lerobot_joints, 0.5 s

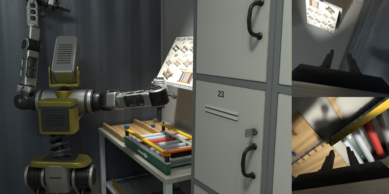R joints 73 119 -63 122 -77 96 88, 215 -483 130, 0 0 -100, -99 -14 0, 38. L joints 168 -7 128 19 112 102 163, 312 44 757, 40 -87 -28, 88 45 -13, 41. Torso joints 357. Camera -1574 -544 551, 98 8 -16, 7 -100 -1
{"right_j1.pos": 72.9, "right_j2.pos": 119.1, "right_j3.pos": -63.2, "right_j4.pos": 122.1, "right_j5.pos": -76.9, "right_j6.pos": 95.7, "right_j7.pos": 87.6, "right_grip.pos": 35, "left_j1.pos": 167.9, "left_j2.pos": -7.0, "left_j3.pos": 128.2, "left_j4.pos": 18.6, "left_j5.pos": 112.0, "left_j6.pos": 102.3, "left_j7.pos": 162.5, "left_grip.pos": 37, "t1.pos": 356.7}

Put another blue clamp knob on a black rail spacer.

{"right_j1.pos": 67.6, "right_j2.pos": 95.6, "right_j3.pos": -63.4, "right_j4.pos": 115.1, "right_j5.pos": -86.1, "right_j6.pos": 93.0, "right_j7.pos": 67.3, "right_grip.pos": 35, "left_j1.pos": 167.5, "left_j2.pos": -6.5, "left_j3.pos": 128.3, "left_j4.pos": 17.4, "left_j5.pos": 112.0, "left_j6.pos": 102.1, "left_j7.pos": 163.1, "left_grip.pos": 37, "t1.pos": 356.2}
